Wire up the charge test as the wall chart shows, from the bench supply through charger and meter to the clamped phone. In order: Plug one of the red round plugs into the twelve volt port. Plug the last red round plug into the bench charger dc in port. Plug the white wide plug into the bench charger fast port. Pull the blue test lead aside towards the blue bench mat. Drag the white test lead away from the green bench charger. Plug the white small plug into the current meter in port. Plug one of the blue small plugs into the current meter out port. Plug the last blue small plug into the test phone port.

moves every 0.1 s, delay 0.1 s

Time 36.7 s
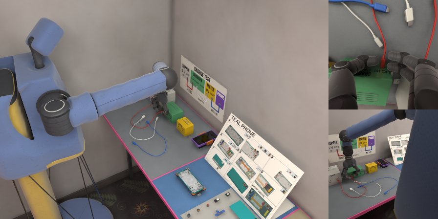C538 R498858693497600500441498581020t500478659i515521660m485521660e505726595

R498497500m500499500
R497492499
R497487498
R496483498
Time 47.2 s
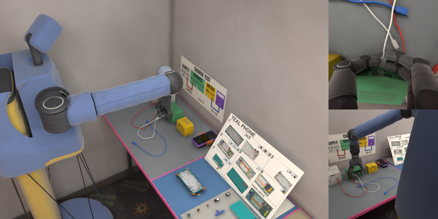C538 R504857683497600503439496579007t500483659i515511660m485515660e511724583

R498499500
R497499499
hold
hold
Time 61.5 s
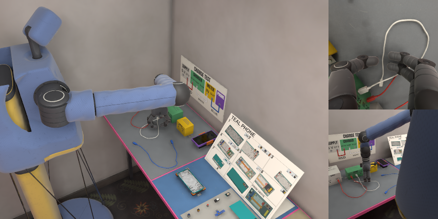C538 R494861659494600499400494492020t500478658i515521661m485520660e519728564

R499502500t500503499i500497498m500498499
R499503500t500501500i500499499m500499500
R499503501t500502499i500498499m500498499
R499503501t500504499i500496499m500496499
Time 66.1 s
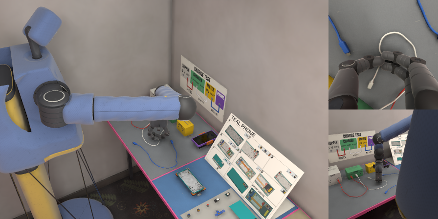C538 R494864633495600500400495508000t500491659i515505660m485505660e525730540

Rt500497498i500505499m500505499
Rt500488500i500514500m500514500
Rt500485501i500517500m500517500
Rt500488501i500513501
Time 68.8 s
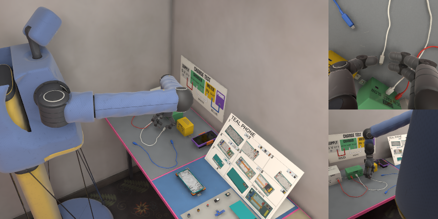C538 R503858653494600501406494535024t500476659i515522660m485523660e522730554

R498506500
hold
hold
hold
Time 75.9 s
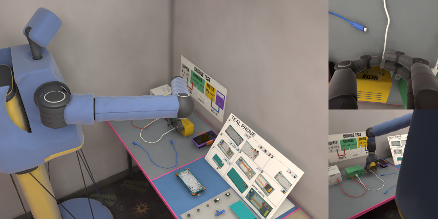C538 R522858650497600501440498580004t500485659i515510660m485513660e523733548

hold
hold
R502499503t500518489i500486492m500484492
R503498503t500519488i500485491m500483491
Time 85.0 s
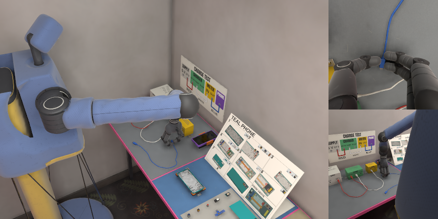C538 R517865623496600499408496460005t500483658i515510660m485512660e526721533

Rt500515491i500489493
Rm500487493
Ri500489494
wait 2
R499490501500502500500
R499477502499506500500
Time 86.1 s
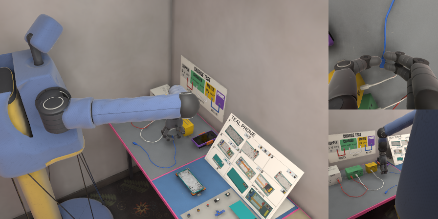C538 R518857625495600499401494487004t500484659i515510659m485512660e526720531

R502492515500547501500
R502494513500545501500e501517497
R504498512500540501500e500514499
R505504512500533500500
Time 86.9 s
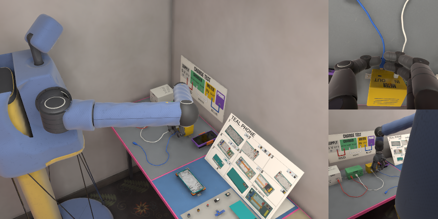C538 R523857636493600505440492579004t500484659i515510659m485512660e526731531

hold
R499498500
hold
R500499501
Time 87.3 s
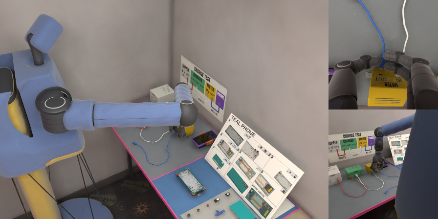C538 R524858637494600506440492580004t500484659i515510659m485512660e526732532

R502499503500500499500
R504499503
R504498503500500499500
R504498503
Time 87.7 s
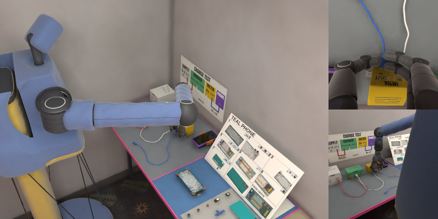C538 R525858638494600506440492580004t500484659i515510659m485512660e526732533

R503498504
R503499503
R504499503
R504499503
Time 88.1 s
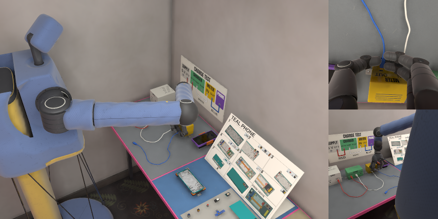C538 R527858639495600506440492579004t500484659i515510659m485512660e526732534

R504499503
R503499503
hold
hold
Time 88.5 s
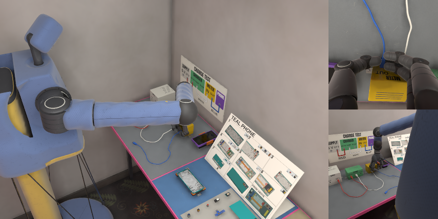C538 R529858639495600506440492580004t500484658i515510660m485512660e526732535

Rt500516491i500488494m500486493
R503498502t500518488i500486491m500484491
R504498503t500519488m500483491
R506498505i500485491
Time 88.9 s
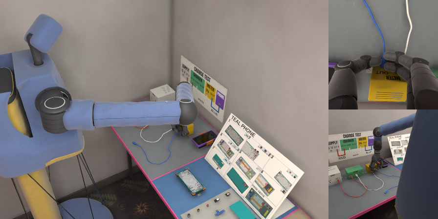C538 R529858639495600506440492580004t500484659i515510660m485513660e526732535

R507498505
R505499504
hold
hold
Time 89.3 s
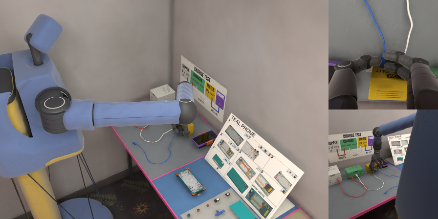C538 R530858640495600506440492579004t500485659i515510660m485513660e526732536

R501499501
R497498499
hold
R497499499
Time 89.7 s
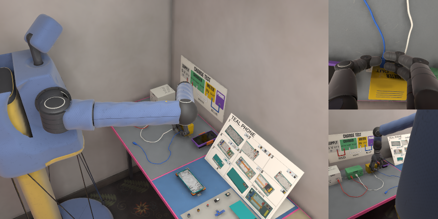C538 R530858640495600506440492580004t500485659i515510660m485513660e526732535

hold
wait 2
R499498500
hold
hold
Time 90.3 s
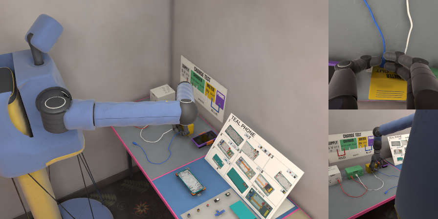C538 R530857640495600506440492580004t500485659i515510660m485513661e526732535

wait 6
Rt500512492i500492494m500489494
Rt500501498i500503498m500500498
Rt500494500i500510500m500507500
Rt500493500i500511500m500508499
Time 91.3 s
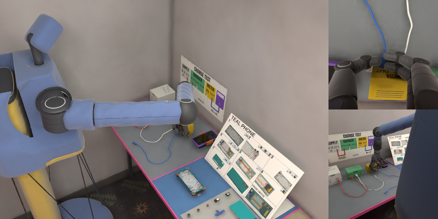C538 R530857640495600506440492579006t500484658i515512659m485514660e526732535

Rt500493501i500509501m500507500
R499499501t500497500i500504500m500503500
Rt500499500i500501500
R498498501t500501500i500499500
R497493500m500499500
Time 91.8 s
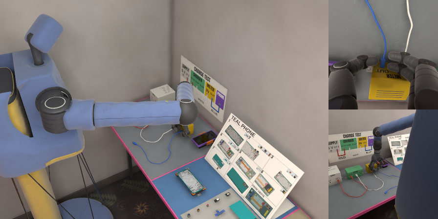C538 R530857640495600506440492580021t500477659i515521660m485521660e526732535

R496488499
R496484498
R495483498
R495485498
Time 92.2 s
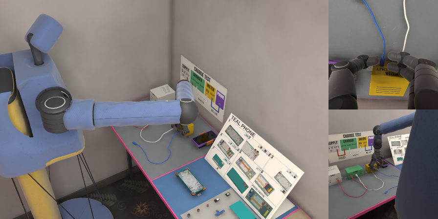C538 R529853639495600506440492579019t500478659i515520660m485520660e526730533

R495489499
R497494500
hold
hold
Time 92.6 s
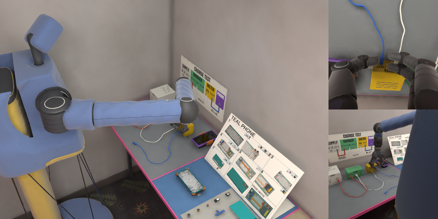C538 R527849639495600506440492580019t500478659i515520660m485520660e526728532

R485499497500489500500t500497500i500503500m500503500
R470500492500477500500
R456501488500466500500t500498500e501491502
R447501486500458500500e500487504
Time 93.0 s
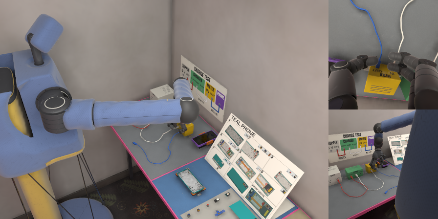C538 R521850637494600505428492569023t500476659i515522660m485522660e526727531

R441501486500453500500
R439501485500451500500
R438500484499450500500
R438501483499451500500e497489521
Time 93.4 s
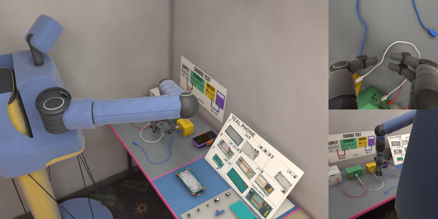C538 R498850631494600501401494509025t500476659i515523660m485523660e526721534

R440504485500452501500
R442507486500454501500
R449513487499460501500
R460515489499467501500e495508524
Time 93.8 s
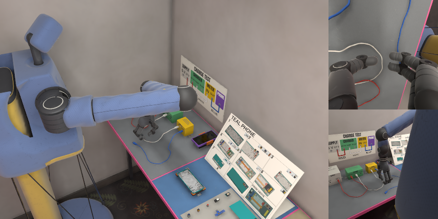C538 R472853624496600497419495441025t500476659i515523660m485523660e525719544

R472518493500477501500e496511518
R483517496500486500500
R492511498500493500500
hold
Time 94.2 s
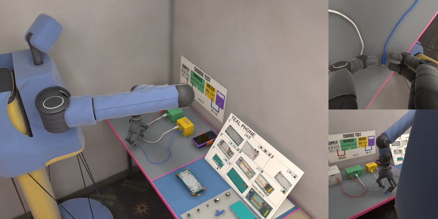C538 R460860620497600495446494416025t500476659i515523660m485523660e523722553

hold
hold
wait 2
R499500501i500499500m500499500
R498502501
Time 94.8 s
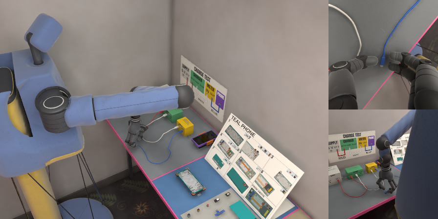C538 R459861620497600495448494415025t500476659i515523660m485523660e523723553

R498503501
R498504501500499500500
R498504500
R498503500
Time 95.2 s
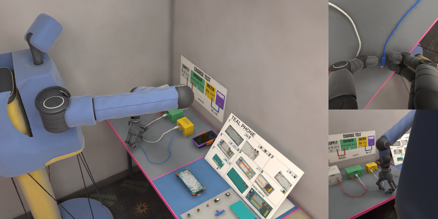C538 R459863620497600495448494415024t500476659i515522660m485522660e523725554

R499503500
R499503500
R499503500
R499503500
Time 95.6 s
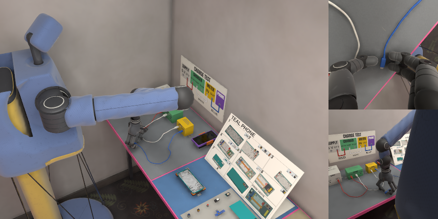C538 R459865620497600495449494414024t500476659i515522660m485522660e522726554

R499503500
R498498500
Rt500500501
R499499500
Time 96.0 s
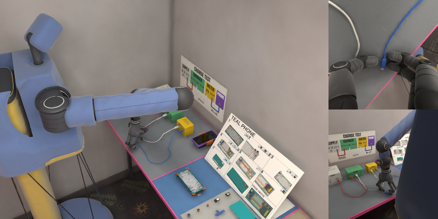C538 R459865620497600495449494414024t500476658i515522660m485522660e522727554

hold
hold
hold
Rt500505500i500495500m500495500
hold
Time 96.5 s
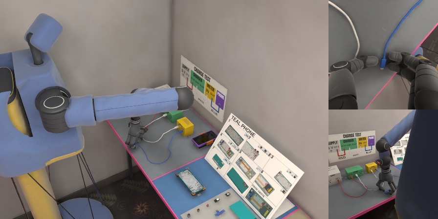C538 R459865620497600495449494414023t500476659i515522660m485522660e522727554

Ri500495500m500495500
Rt500503500i500495500m500495500
Rt500503500i500495500m500495500
Rt500503500i500495500m500495500
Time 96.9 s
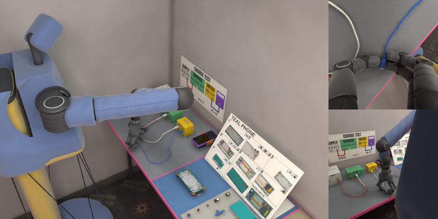C538 R459865620497600495449494414011t500482659i515516660m485516660e522727554

Rt500504500i500495500m500495500
Rt500499500i500499500m500499500
Rt500504497i500497498m500496498
Rt500510493i500492495m500492495
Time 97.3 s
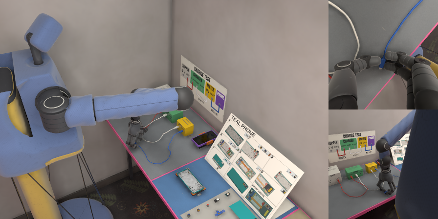C538 R459865620497600495449494414007t500483659i515513660m485513661e522727554

Rt500514491i500489494m500489493
Ri500490495
Rt500515492i500490495m500488494
hold
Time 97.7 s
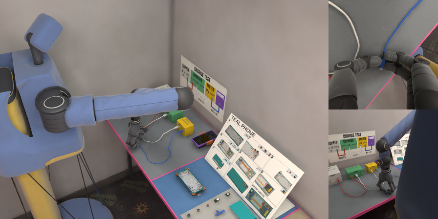C538 R459865620497600495449494414005t500484658i515511659m485512660e522727554

hold
Rm500487493
hold
R500493500500501500500
R502481499500503500500
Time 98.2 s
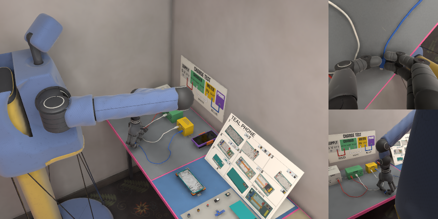C538 R459865620497600495449494414004t500485659i515511660m485513660e522727554

R513472497500510499500
R530470493500522499500
R544474489500533500500
R553479487500539499500
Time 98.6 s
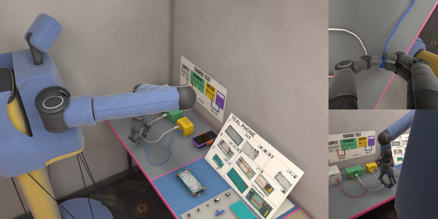C538 R468854618497600496430495429004t500485659i515511660m485513660e524720546

R555485486500540499500
R556490487499541499500e503494455
R557495487499542499500e501496461
R557498487499542498500
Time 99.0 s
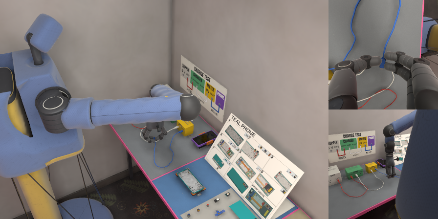C538 R492849612495600498402495481004t500485659i515511660m485513660e527716524

R556501486499542498500
R556504485499542498500
R555507487499541498500
R553510490500539498500
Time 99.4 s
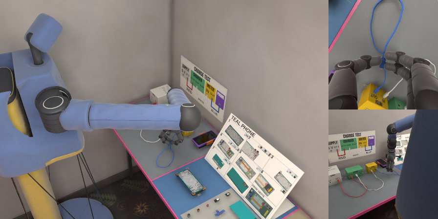C538 R517850606496600500410496543004t500485659i515511660m485513660e527719509

R546512496500532498500e500513493
R537514504500524499500e501511506
R529512511500515499500
R521508512500508499500
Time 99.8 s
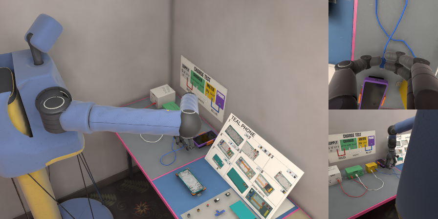C538 R536856605496600501437496577004t500485659i515511660m485513660e527724506

R513503509
R505500505
hold
R498498501500500499500
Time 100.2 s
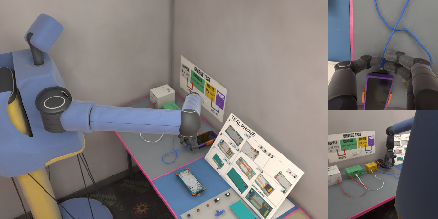C538 R542858608496600501440497580004t500485659i515511660m485513660e527726510

hold
hold
hold
hold
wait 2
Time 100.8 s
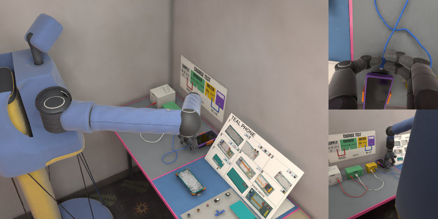C538 R541858608497600501440497580004t500485659i515511660m485513660e527726510

R500498501500500499500
R502498502500499499500
R503498503500499499500
R503498503501499498500
R503498503
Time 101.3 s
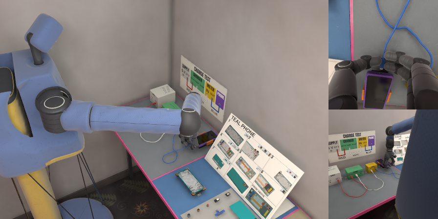C538 R543857609498600502439498579004t500485659i515511660m485513660e527726511

R503498502
R504498503
R504499503
R503499504
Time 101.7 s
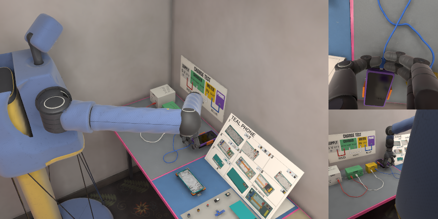C538 R545857610499600502439498579004t500485659i515511660m485513660e527726511

R503498503
R503498503
hold
hold
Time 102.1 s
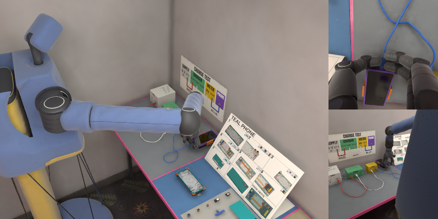C538 R546857610499600502439498579004t500485659i515511660m485513660e527727512

hold
hold
R502498502t500516489i500488493m500484491
R503498503t500517488i500487492m500483490
R504498503
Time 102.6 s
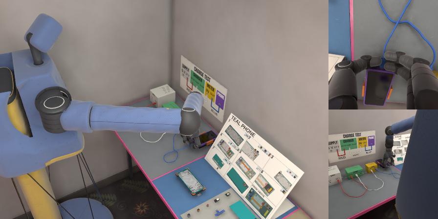C538 R546858610499600502439498579004t500485659i515511660m485513660e527727512

R505498504
R505498504
R505498504
R505498504
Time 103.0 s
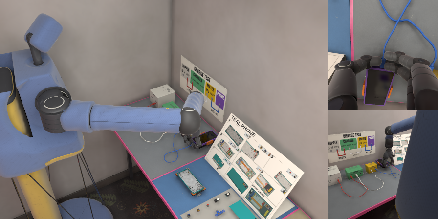C538 R547858611499600502439498579004t500485658i515511660m485513660e527727513

hold
hold
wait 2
R500498501
R497498499
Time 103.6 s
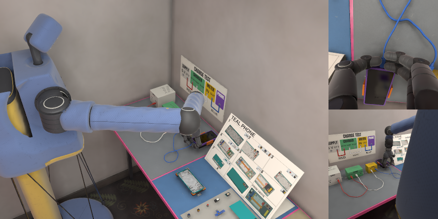C538 R547858611499600502439498579004t500485658i515511660m485513660e527727513

R497498499
hold
hold
hold
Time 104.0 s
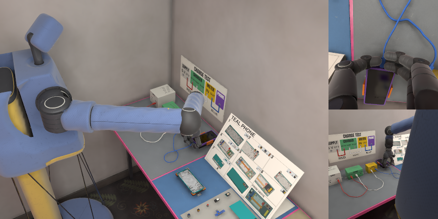C538 R547857611499600502439498579004t500485659i515511660m485513660e527727512

hold
R499498500
hold
hold
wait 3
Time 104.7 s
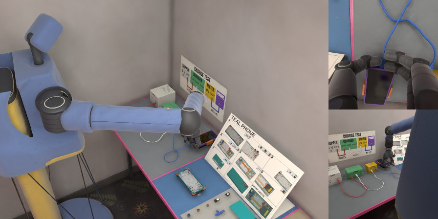C538 R547857611499600502439498579004t500485659i515511660m485513660e527727512

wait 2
Rm500484491
Rt500508495i500494497m500492496
Rt500499500i500500501m500499500
Rt500498500i500502500m500501500
Rt500497500i500503500m500503500
Rt500496500i500505500m500504500
